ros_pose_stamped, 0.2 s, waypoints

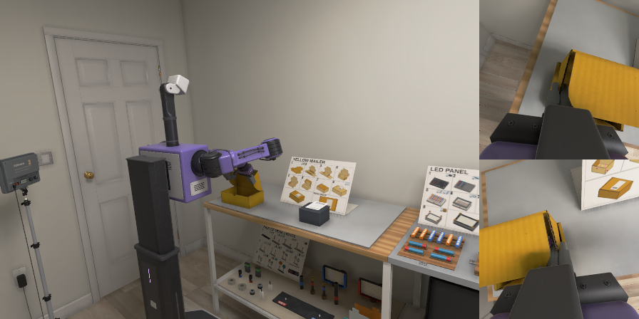R 538 -105 164, 57 -5 -82, -11 -99 -1, 6. L 543 98 162, 57 2 -82, 5 -100 2, 6. Base. Camera -849 -1162 655, 75 63 -20, 63 -78 -6
right_pose: {position: {x: 0.5378, y: -0.1052, z: 0.1640}, orientation: {x: 0.952, y: -0.054, z: 0.300, w: 0.012}}
right_gripper: {position: 0.0058}
left_pose: {position: {x: 0.5434, y: 0.0977, z: 0.1624}, orientation: {x: 0.954, y: 0.028, z: 0.300, w: 0.001}}
left_gripper: {position: 0.0062}
base: {forward: 0.0000, left: 0.0000, turn_left: 0.000}

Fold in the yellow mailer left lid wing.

right_pose: {position: {x: 0.5202, y: -0.1039, z: 0.1334}, orientation: {x: 0.899, y: -0.050, z: 0.434, w: 0.003}}
right_gripper: {position: 0.0023}
left_pose: {position: {x: 0.5254, y: 0.0977, z: 0.1343}, orientation: {x: 0.902, y: 0.024, z: 0.432, w: 0.009}}
left_gripper: {position: 0.0000}
base: {forward: 0.0003, left: 0.0000, turn_left: 0.000}
